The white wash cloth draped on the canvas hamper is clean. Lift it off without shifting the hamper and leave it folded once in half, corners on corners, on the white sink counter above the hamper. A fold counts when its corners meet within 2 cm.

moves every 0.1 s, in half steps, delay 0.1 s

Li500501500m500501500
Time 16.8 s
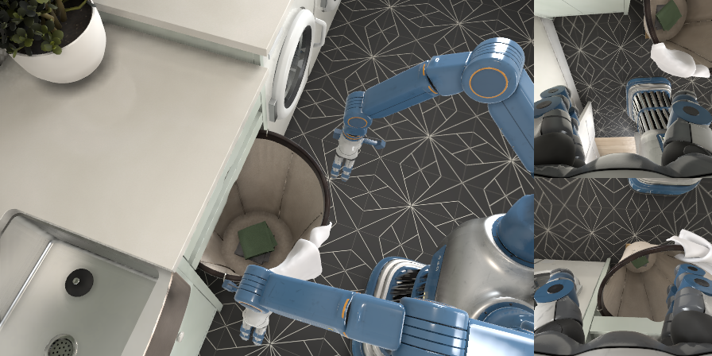C565 R547771400500600500464500407115t500428616i515570617m485570617e601663385 L487753290500600500536500593115t500572616i515429617m485429617e552664266

L500502500500504500500t500495500i500506500m500506500
L501504503500508500500t500488500i500512500m500512500
L501510507500518500500t500488500i500511500m500511500
L502516513500528500500t500490499i500511499m500511499
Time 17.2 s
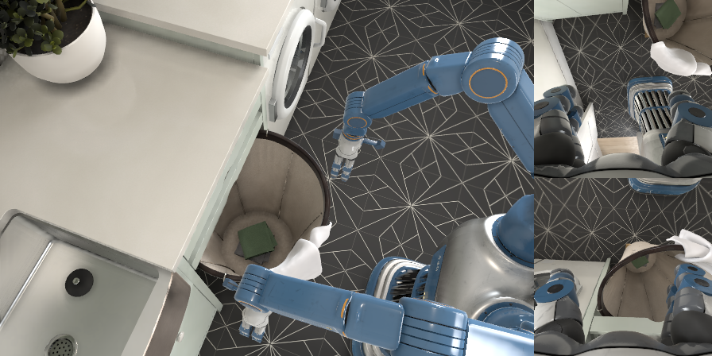C565 R547771400500600500464500407115t500428616i515570617m485570617e601663385 L487753291500600500540500591104t500565617i515438618m485438618e552664266

L502522517500538500500t500490499i500511499m500511499
L504528522500550500500t500489500i500511500m500511500
L504532527500558500500t500488500i500512500m500512500
L504536527500560500500t500488500i500512500m500512500
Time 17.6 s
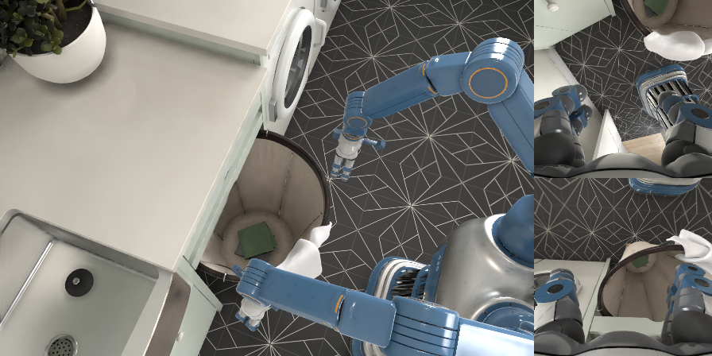C565 R547771400500600500464500407115t500428616i515570617m485570617e601663385 L487759295500600500568500573080t500552616i515450617m485450617e550667267

L504538527502560501500t500488500i500511500m500511500
L504536527502562501500t500497500i500502500m500502500
L504536527500562500500t500492499i500507499m500507499
L504536527500562500500t500499500i500501500m500501500
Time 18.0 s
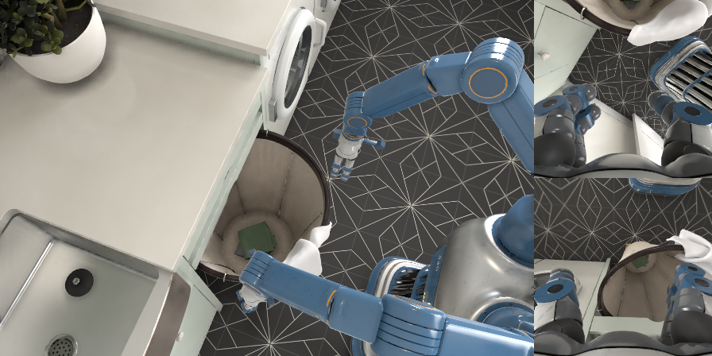C565 R547771400500600500464500407115t500428616i515570617m485570617e601663385 L488767301500600500594500533060t500542616i515459617m485459617e547672268

L504536527500562500500t500493499i500505499m500505499
L503536529500562500500t500499500i500500501m500500501
L504536527500562500500i500501500m500501500
L502536526502562501500
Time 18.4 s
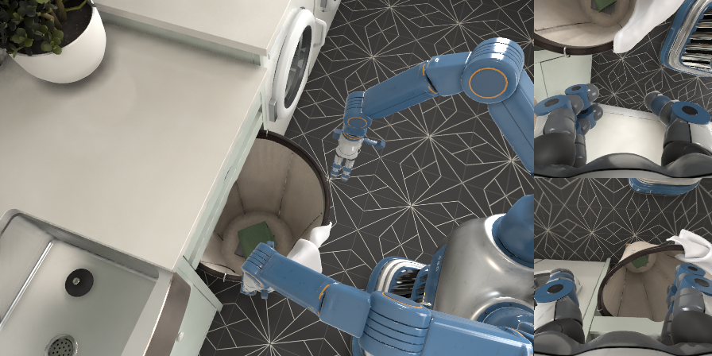C565 R547771400500600500464500407115t500428616i515570617m485570617e601663385 L489776307501600500599499486053t500538616i515462617m485462617e543679271

L504536527502564501500t500501500
L505536528500564500500
L504536527500562500500
L504536527500562500500
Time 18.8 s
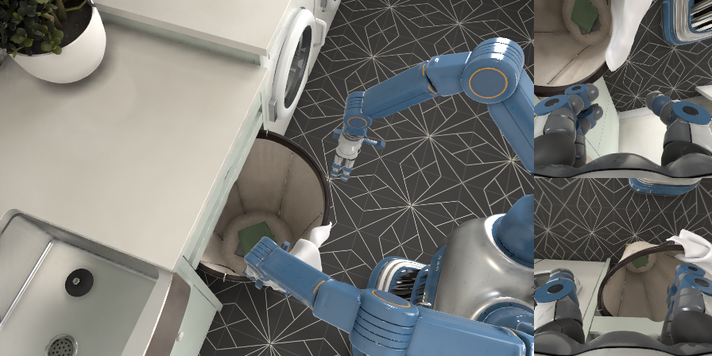C565 R547771400500600500464500407115t500428616i515570617m485570617e601663385 L489784314500600500580500441053t500539616i515463617m485463617e541687273

L502534526499560502500
L502534526501556503500e492538507
L504530522502550501500
L502524517500542500500
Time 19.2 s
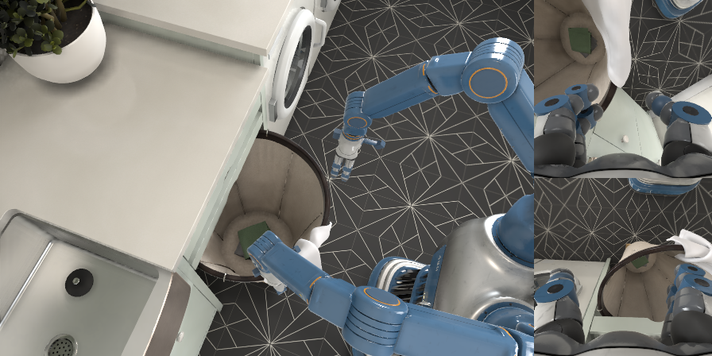C565 R547771400500600500464500407115t500428616i515570617m485570617e601663385 L490792319500600500547500411054t500539616i515463617m485463617e539695275

L502516513500530500500
L501510510500518500500
L500504504500510500500
hold
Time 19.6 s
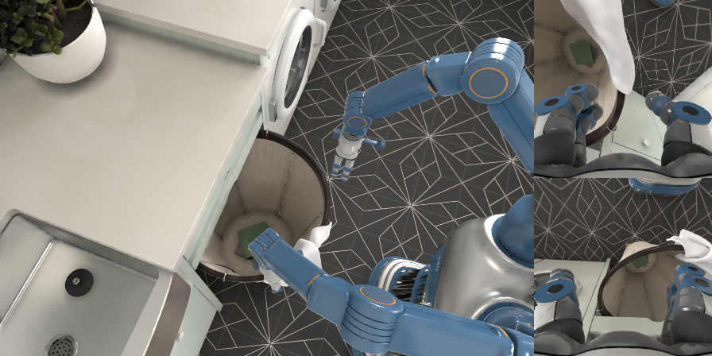C565 R547771400500600500464500407115t500428616i515570617m485570617e601663385 L490795322500600500527500404054t500539616i515463617m485463617e538700277

L501500498
hold
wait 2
L502512501t500497500i500503500m500503500
L503530499t500495500i500505500m500505500
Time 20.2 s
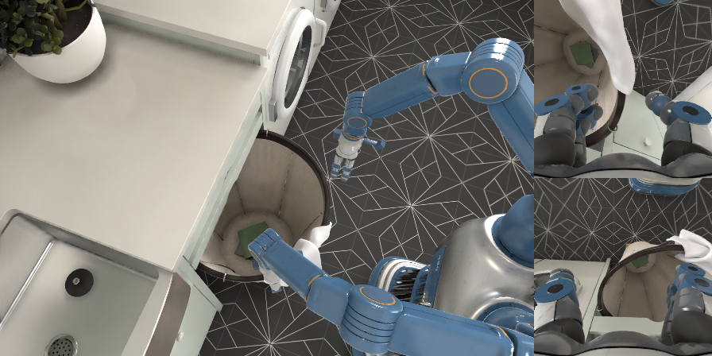C565 R547771400500600500464500407115t500428616i515570617m485570617e601663385 L490796322500600500527500404054t500539616i515463617m485463617e538700277

L503550499
L503560499t500495500i500504500m500504500
L504552500t500495500i500504500m500504500
L503536499t500495500i500504500m500504500
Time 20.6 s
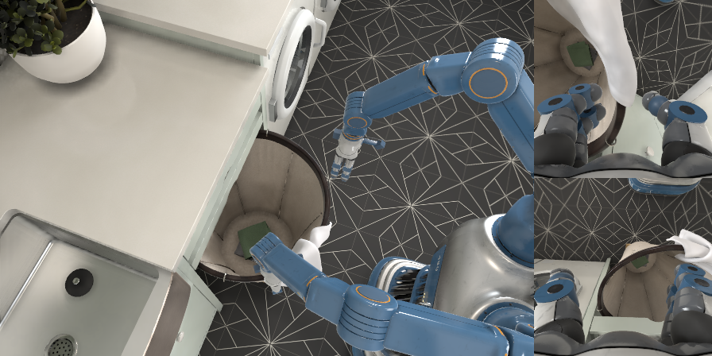C565 R547771400500600500464500407115t500428616i515570617m485570617e601663385 L491806322500600500527500404045t500534616i515467617m485467617e538708279

L503518499t500495500i500504500m500504500
Lt500495500i500504500m500504500
Lt500495500i500504500m500504500
Lt500495500i500504500m500504500
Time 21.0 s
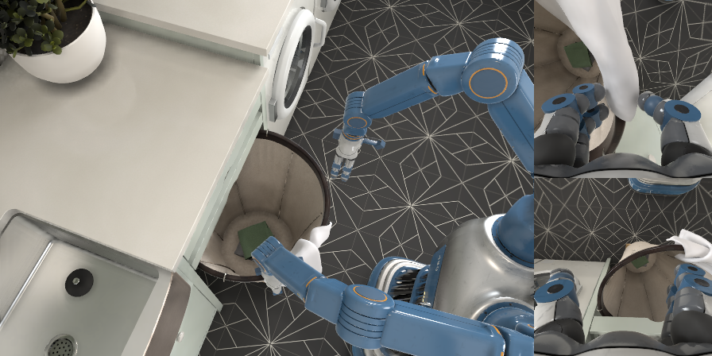C565 R547771400500600500464500407115t500428616i515570617m485570617e601663385 L491811322500600500527500404035t500528616i515471617m485471617e538711279

Lt500495500i500504500m500504500
Lt500495500i500505500m500505500
Lt500495500i500505500m500505500
Lt500495500i500505500m500505500
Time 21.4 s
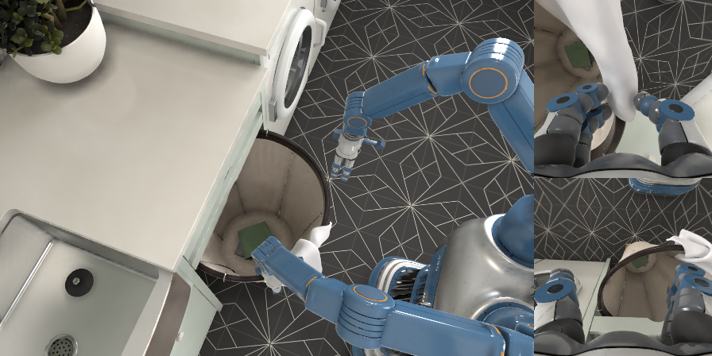C565 R547771400500600500464500407115t500428616i515570617m485570617e601663385 L491811322500600500527500404026t500523616i515475618m485475617e538711280

Lt500495500i500506500m500505500
Lt500494499i500507499m500506499
Lt500495499i500506499m500507499
Lt500498499i500502499m500507499
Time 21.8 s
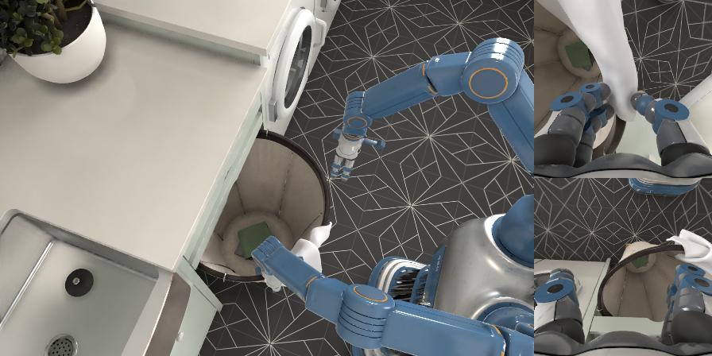C565 R547771400500600500464500407115t500428616i515570617m485570617e601663385 L491810322500600500527500404020t500520617i515477619m485478618e538711279

L501500498t500497498i500504498m500503499
L501498498t500490495i500510496m500507496
L501496498t500484491i500514493m500512493
L501494498t500482489i500517492m500515492
L501492498
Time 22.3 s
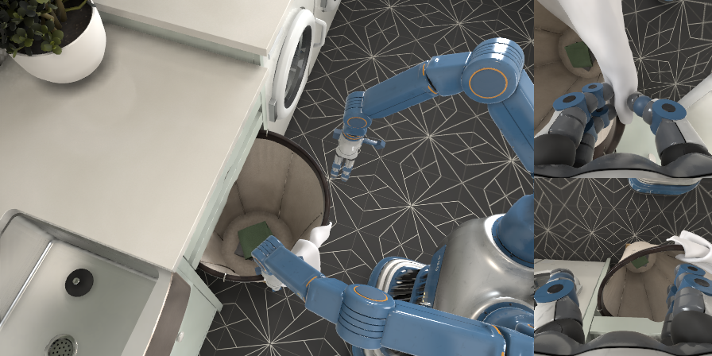C565 R547771400500600500464500407115t500428616i515570617m485570617e601663385 L491810322500600500527500404010t500514614i515481617m485483617e538711279

L501490498t500489493i500512494m500509495
L500490500
L500490500
hold
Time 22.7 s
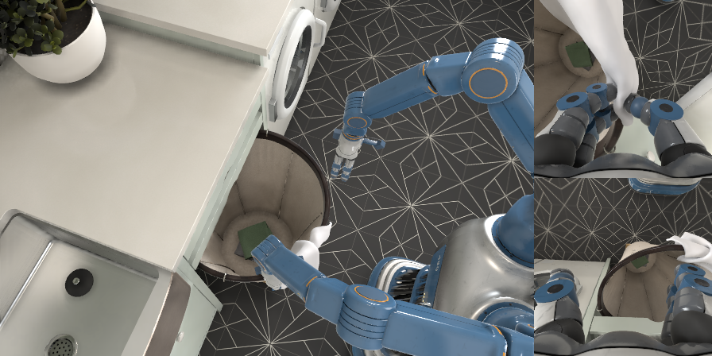C565 R547771400500600500464500407115t500428616i515570617m485570617e601663385 L491808322500600500527500404004t500512613i515485616m485485615e538709279

Lm500509495
hold
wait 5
R503498499496502500500t500502500i500496500m500496500 L502492501500498500500
R505496498490506497500t500509500i500491500m500491500 L504484502500494500500
